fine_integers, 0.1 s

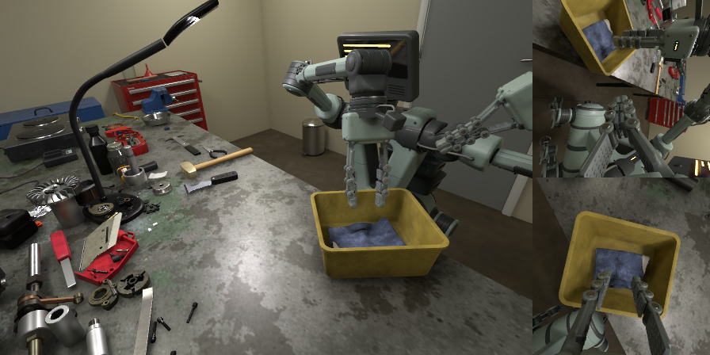R 528 243 1009, 20 24 -95, 78 -62 1, 40. L 346 294 1077, 40 -65 -64, 34 -54 76, 0. Camera 928 491 1316, -49 -72 -49, -80 60 -8
52814,24324,100888,-26794,-12995,-4313,3959,34595,29351,107696,21983,6318,2881,0

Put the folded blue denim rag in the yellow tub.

51586,22681,105188,-26499,-12827,-4790,6959,34590,29344,107700,21990,6324,2889,22
